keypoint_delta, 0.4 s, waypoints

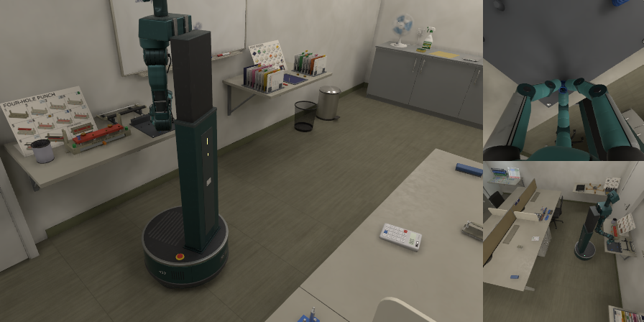R -488 925 1903, 0 100 1, 92 1 -40, 10, tips 0 -14 153, 11 6 153, -12 7 152. Base. Camera 950, 1 52 86, 100 -2 0

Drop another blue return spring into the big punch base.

R491481495509501495490501504t500507495i489493494m511494493 B500500500
